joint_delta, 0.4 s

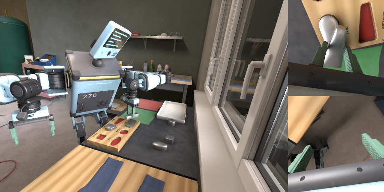R joints 129 75 -88 121 -85 95 -134, 429 -367 124, 0 0 -100, 0 -100 0, 110. L joints 132 41 -97 134 93 -86 9, 370 141 89, 1 1 -100, -99 -11 -1, 37. Torso joints 296. Base. Camera 1093 -316 488, -76 58 -30, 59 80 7

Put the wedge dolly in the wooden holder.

R498499498501498498501500 L491362495535486518940463 T502 B500500500
